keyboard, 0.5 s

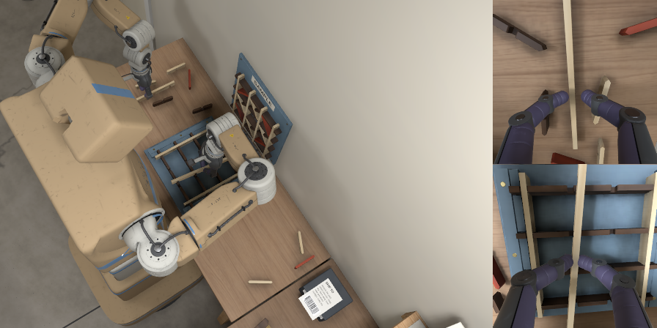R 20 1505 567, -17 98 -2, -47 -7 88, 2, tips 0 -9 145, 0 9 146. L -199 1541 859, 0 100 0, -54 0 84, 15, tips 0 16 146, 0 -15 146. Base. Camera 2444, 10 93 36, 99 -10 0

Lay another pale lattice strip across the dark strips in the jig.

R> f13 w1 q3 j1 x2
